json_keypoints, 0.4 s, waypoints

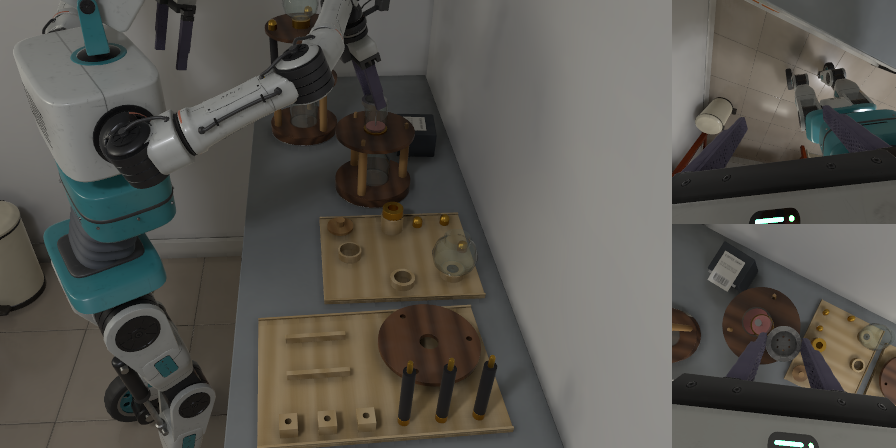R 627 -124 299, 32 -7 -95, -20 -98 0, 58. L 285 249 345, -26 0 -97, 0 -100 0, 128. Base. Camera -167 -1182 984, 43 65 -63, 84 -54 0
{"right": {"points": [588.5, -116.3, 412.5, 634.9, -86.1, 299.1, 619.0, -162.2, 299.0]}, "left": {"points": [315.9, 249.3, 460.7, 284.8, 175.2, 344.9, 284.4, 323.2, 344.9]}, "base": [0.0, 0.0, 0.000]}

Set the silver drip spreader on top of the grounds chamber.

{"right": {"points": [625.4, -81.0, 420.7, 666.3, -45.0, 308.1, 666.5, -115.5, 307.8]}, "left": {"points": [315.9, 249.7, 460.6, 284.8, 175.5, 344.9, 284.3, 323.5, 344.7]}, "base": [0.0, 0.1, 0.000]}
